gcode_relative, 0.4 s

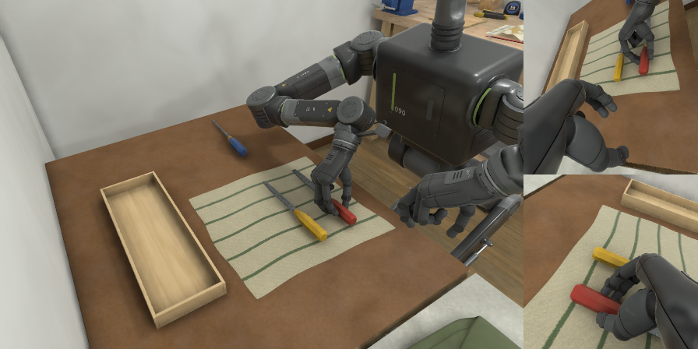R 377 59 23, 0 38 -93, 100 0 0, 19, tips 15 26 124, 23 61 125, 4 60 125, -10 43 56, -22 42 51. L 364 281 149, 0 0 -100, -50 87 0, 50, tips 15 -14 124, 24 -79 125, 6 -79 126, -10 -40 66, -21 -39 60. Base. Camera 843 542 619, -38 -70 -60, -87 50 -3

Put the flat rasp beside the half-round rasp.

T1 G91 G1 X0.1 Y-1.6 Z23.5 A0.0 B0.0 C0.0 S25.2
T1 M100 (thumb) 0.0 -14.8 3.7
T1 M100 (index) 1.0 10.1 2.1
T1 M100 (middle) -1.5 9.5 3.2
T2 G91 G1 X0.0 Y0.0 Z0.0 A0.0 B0.0 C0.0 S50.1
